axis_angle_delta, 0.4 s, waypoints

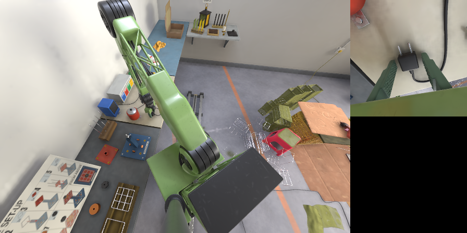R 609 40 8, 0 0 -100, 65 -76 0, 57. Base. Camera -2 160 922, 45 -27 -85, -51 -86 0

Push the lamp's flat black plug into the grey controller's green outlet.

position: -0.1 -0.1 -0.3; rotation: -0.91 0.41 -0.02 0.5; gripper: 1.7
base: 0.0 0.0 0.0
